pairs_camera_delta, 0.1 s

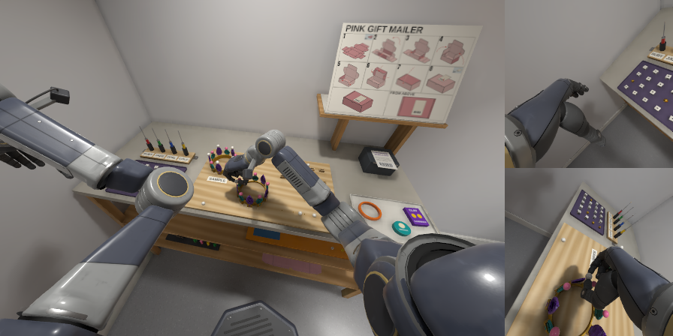R -59 55 649, 0 70 71, -92 -27 27, 4, tips 17 33 106, 18 59 108, 6 43 70, -10 41 61, -21 39 56. L -509 -3 442, 0 71 71, 89 32 -32, 96, tips 15 12 123, 21 -106 124, 4 -106 125, -13 -107 122, -28 -104 102. Base. Camera 591, 0 -70 -71

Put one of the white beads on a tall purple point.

R: position x=+1 y=+4 z=+4 grip=-1 thumb thumb_x=+0 thumb_y=+0 thumb_z=+0 index index_x=+0 index_y=-2 index_z=-1 middle middle_x=+0 middle_y=+0 middle_z=+0 ring ring_x=+0 ring_y=+0 ring_z=+0 little little_x=+0 little_y=+0 little_z=+0 | L: position x=+0 y=+0 z=+0 | base forward=+0 left=+0 turn_left=+0.0
